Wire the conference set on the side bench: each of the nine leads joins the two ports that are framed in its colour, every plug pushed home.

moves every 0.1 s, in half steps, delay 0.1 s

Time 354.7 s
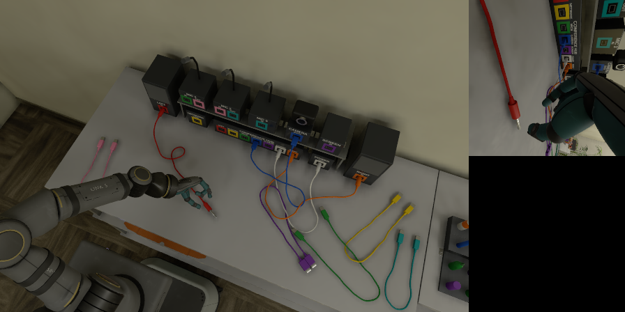C565 R479734330546577455570500571019t512517604i513561605m505537562e395651285

R505524504500514500500
R505540504500518500500t501508499i501494499m500500499
R505548504500520500500t501500500i500499500m500499500
R504546502t500504499i500496499
R503536500500508500500t500499501i500500501m500500501
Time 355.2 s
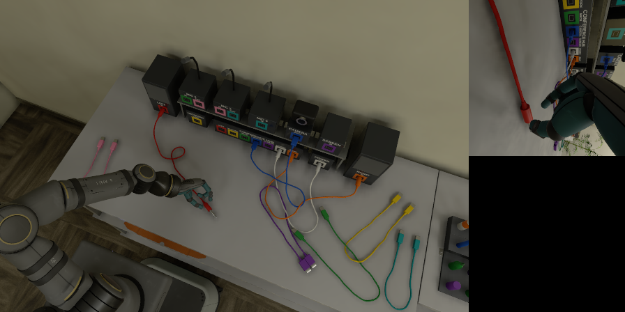C565 R480742330541576450578499562013t513522604i513558605m505536562e394657295

R502524499t500503500i500497500m500501500
R502514499t501508499i501493499m500500498
Rt500499500i500501500m499500500
Rm500500501
Rt499494501m500500501
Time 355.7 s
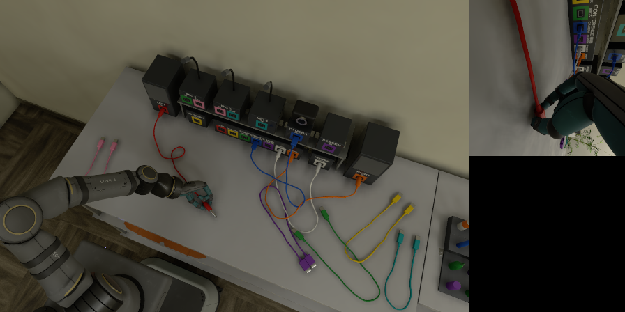C565 R480745330540576449579499561009t513524604i513556605m505536562e394659297

Rt500503500i500497500
hold
Rt500506500
Rt500504500i500496500
Rt500504500
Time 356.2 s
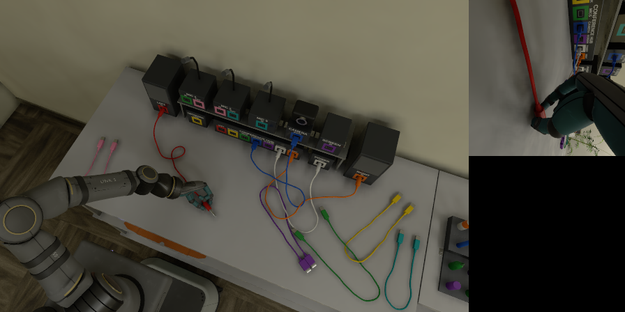C565 R480745330540576449579499562005t513527604i513553605m505536562e394659297

Rt500504500i500496500
Rt500501499i500498499
Rt501505498i501494498m500500499
Rt501510496i501490496m500500497
Rt501507498i501494498
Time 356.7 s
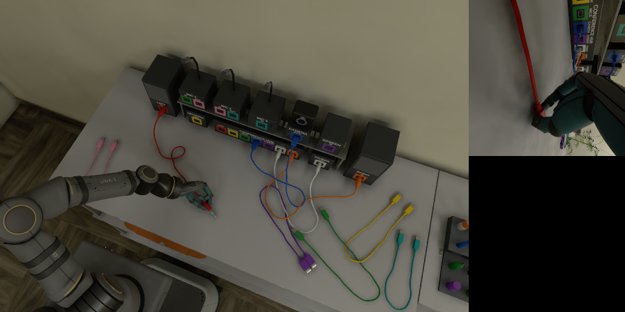C565 R480745330540576449579499562002t513529604i513551605m505537561e394659297

Rt500505499i500496499m500500497
Rm500500497
hold
Rm500500497
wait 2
R501492502t501508497i502491497
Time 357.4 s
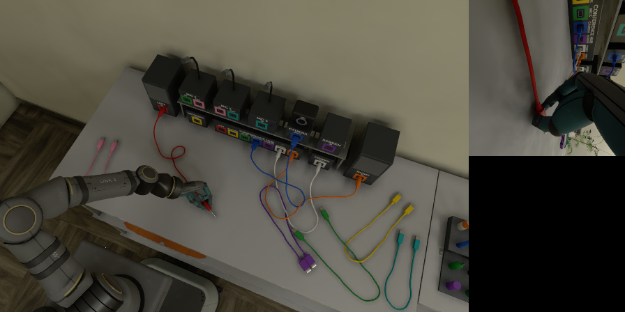C565 R480745330540576449579499562003t513529604i513552605m505537556e394659297

R501484502t501512496i502487496m500501498
R502468503500496500500t501513495
R502456506500490500500
R501456514500476500500i502487495m500500499
R501466524501462502500m500500499
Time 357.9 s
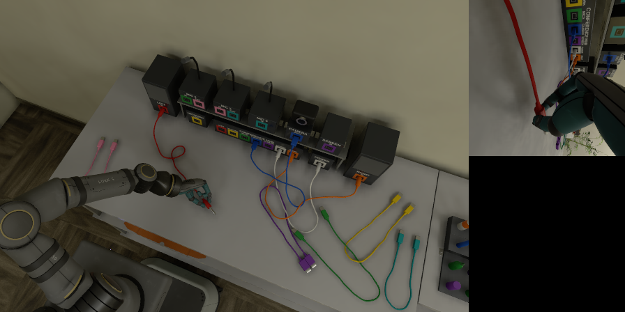C565 R480739331542576451576499564002t512530604i513551605m506538554e395655292

R502482536501446502500
R501494544501434502500
R500502547500428503500
R502504546500426503500t502514495i503486495
R505502546500426503500t502518493i503483493e482530533
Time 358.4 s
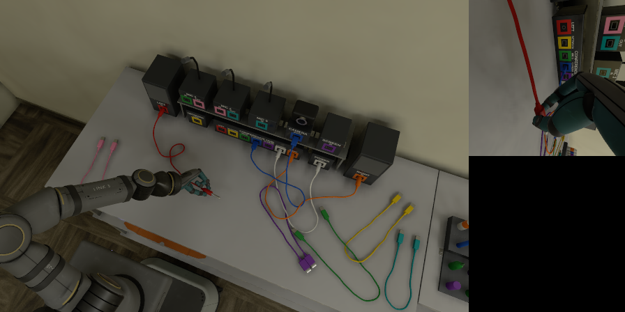C565 R480736341558577475540500592002t512530604i513550605m506538553e393654289

R505502546501426502500t503520492i504480491e492534546
R503504548501426502500t503523490i504477489e515524551
R506504548501426502500t503526488i505475487e543510551
R509502548500426503500t504528486i506473485e563504548
R509502548500426503500e575504547
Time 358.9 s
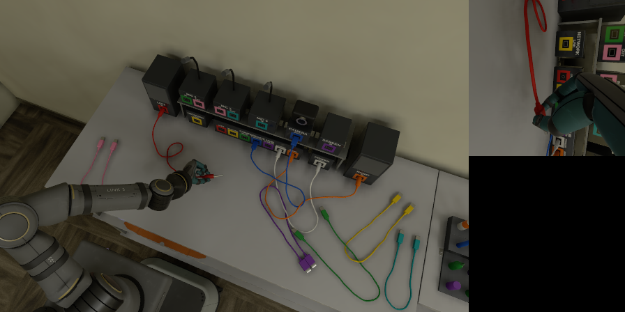C565 R481737352562578510484501599001t512530604i513550605m506538553e398659299

R509502548501426504500e582508546
R509502548501426504500
R510502550500426503500
R510502550500426503500
R510502550500430503500
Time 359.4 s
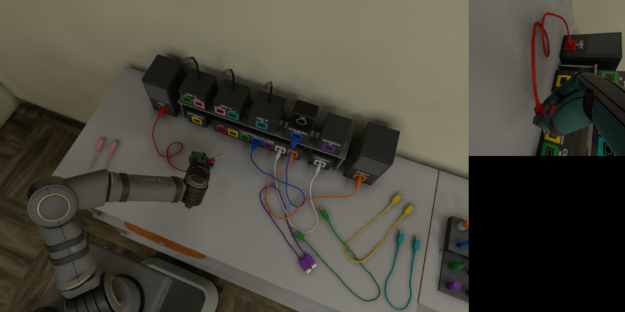C565 R483738364546579541433501574001t512530604i513550605m506538553e416663310

R511504549500434503500
R513504548498448501500
R513506545498462501500e551550529
R512504536500480500500e529542523
R509504526e516534518
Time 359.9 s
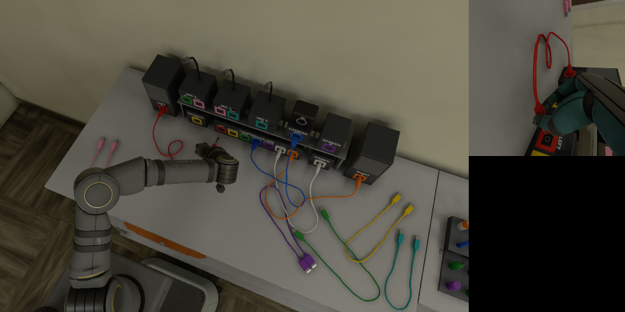C565 R484739376524580555408501539001t512530604i513550605m506538553e429674318

R505502514t503525488i505475487
Rt502518493i503482492m500500499
Rt501512496i502488496
hold
Rt502512496
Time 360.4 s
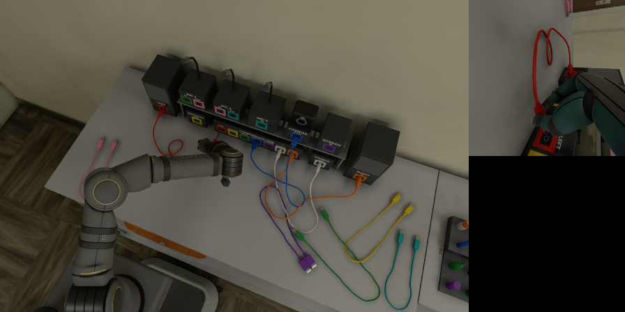C565 R485739378523580555407501538002t512530604i513551605m506538552e430676319

Ri502487495
R505500504498500501500
R506500508
R507500510496500501500
R507500510496500501500
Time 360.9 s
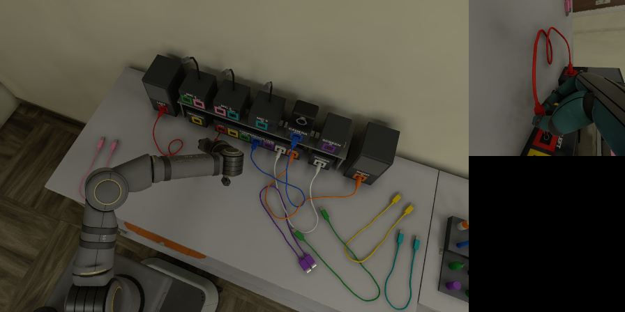C565 R486739379523580555408501538002t513529604i513550605m506538552e431677319

R506500508
R506500508
R503500508
R503500508
R503500508
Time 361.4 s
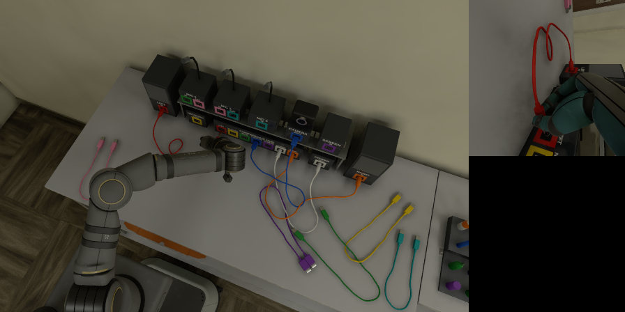C565 R487739381523581553407501538002t513529604i513550605m506538552e432678320

R505500506
hold
hold
R502498499500502500500
hold
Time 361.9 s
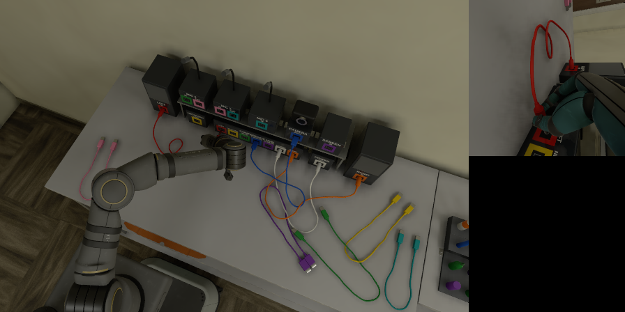C565 R487740382523581553407501538002t513529604i513550605m506538552e433679320

hold
R501498502497504500500
R500498503494506502500
R500498507i502489496
R504498509
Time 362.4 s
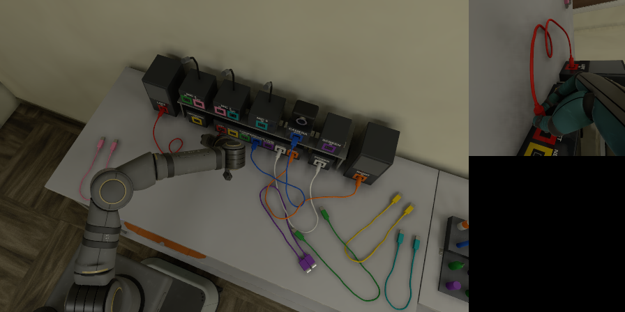C565 R487739382524583551409501541002t512529604i513550605m506538552e432679320

R506498511500502500500t502512496
R507498512
R507500512t502511496
R507500512t501513496
R506502515t501515495i502486495
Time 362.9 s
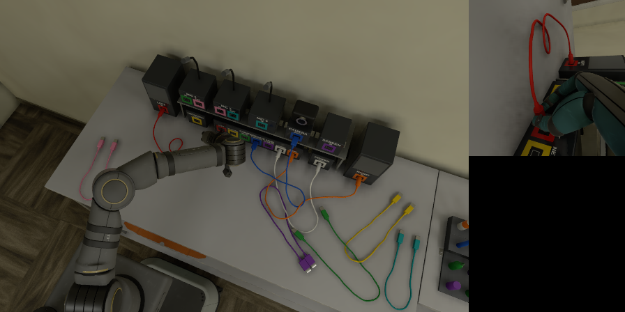C565 R488739384524583550409501541002t513529604i514550605m506538552e433680320

R509502516t501518493i502483493
Rt502520492i503481492
Rt502522490i504479490
R505500506t502524489i505476489
hold
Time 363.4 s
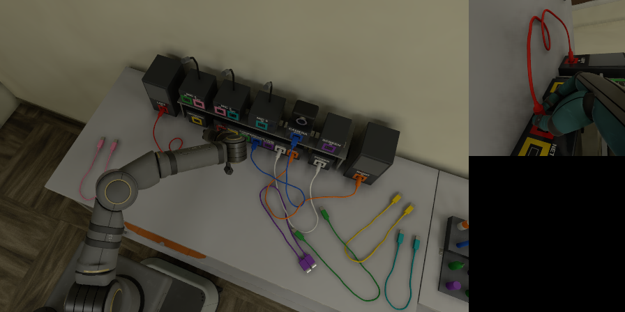C565 R489739386524583550409501541001t514530604i514550605m506538552e434681320

hold
R502500503
R504500502t501518492i503482492
R504498502t500506498i501494498
Rt500499500i500501500
Rt500499500i500501500
Rt500498500i500501500
